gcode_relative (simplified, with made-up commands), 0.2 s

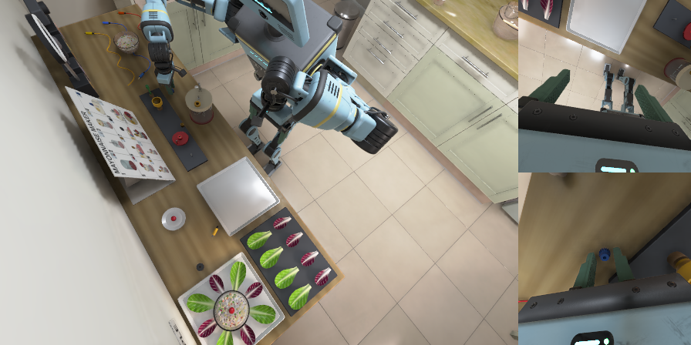R 423 -325 872, 0 0 -100, 76 65 0, 30. L 412 240 1183, 0 0 -100, 0 -100 0, 110. Base. Camera 774 469 1819, -34 -20 -92, -70 71 10

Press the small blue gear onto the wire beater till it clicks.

T1 G91 G1 X0.0 Y0.0 Z0.0 A0.0 B0.0 C0.0 S0.0
